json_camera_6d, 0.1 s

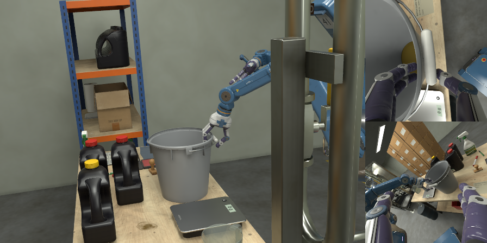R 289 -230 1916, -59 49 -65, -41 51 76, 126, tips 0 -75 146, 12 74 147, -12 74 147. L 131 94 1671, -26 87 43, 97 23 12, 32, tips 0 24 145, 12 -25 146, -12 -25 146. Camera 761, -7 -96 -26
{"right": {"position": [0.289, -0.230, 1.916], "rotation": [-0.695, -0.712, 0.097, -0.414, 0.507, 0.756], "gripper": 0.126, "thumb": [0.000, -0.075, 0.146], "index": [0.012, 0.074, 0.147], "middle": [-0.012, 0.074, 0.147]}, "left": {"position": [0.131, 0.094, 1.671], "rotation": [-0.008, -0.446, 0.895, 0.966, 0.229, 0.123], "gripper": 0.032, "thumb": [0.000, 0.024, 0.145], "index": [0.012, -0.025, 0.146], "middle": [-0.012, -0.025, 0.146]}}

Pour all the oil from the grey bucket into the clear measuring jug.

{"right": {"position": [0.289, -0.230, 1.916], "rotation": [-0.696, -0.712, 0.098, -0.413, 0.508, 0.756], "gripper": 0.126, "thumb": [0.000, -0.075, 0.146], "index": [0.012, 0.074, 0.147], "middle": [-0.012, 0.074, 0.147]}, "left": {"position": [0.127, 0.116, 1.681], "rotation": [-0.007, -0.447, 0.894, 0.965, 0.231, 0.123], "gripper": 0.024, "thumb": [0.000, 0.020, 0.144], "index": [0.012, -0.023, 0.146], "middle": [-0.012, -0.023, 0.146]}}
